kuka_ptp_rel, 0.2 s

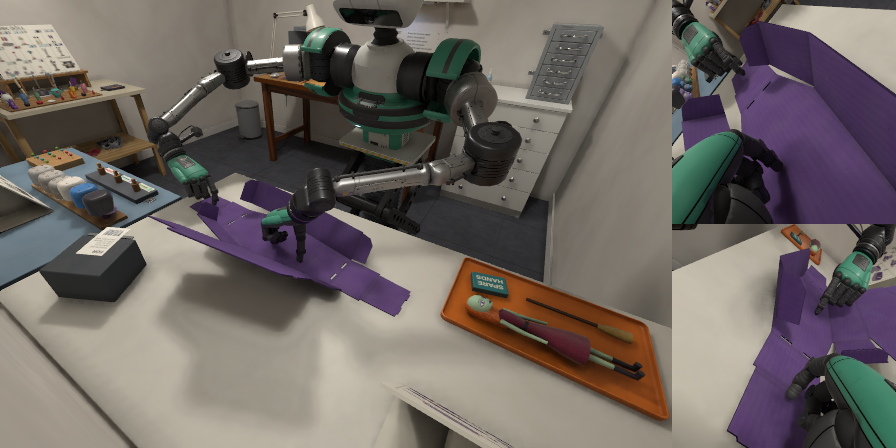R joints 94 57 -106 71 141 -67 -97, 528 -283 792, 0 12 -99, -3 99 12, 41, tips 16 8 117, 15 85 118, 6 44 74, -10 40 66, -21 39 59. L joints 84 38 -87 84 105 -54 -60, 540 52 797, 12 -1 -99, 7 100 0, 53, tips 14 0 124, 15 -93 126, 6 -44 74, -10 -40 66, -22 -39 59. Torso joints 197. Base. Camera 917 463 1272, -66 -47 -59, -60 80 3

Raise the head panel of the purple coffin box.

R: PTP_REL {A1 0.40, A2 0.14, A3 0.16, A4 1.61, A5 -0.56, A6 0.83, A7 1.38}
R: GRIP(41.7)
R: SET_thumb({thumb_x -0.5, thumb_y -1.3, thumb_z 1.1})
L: PTP_REL {A1 -0.01, A2 0.12, A3 0.01, A4 0.13, A5 0.01, A6 0.03, A7 0.00}
L: GRIP(38.4)
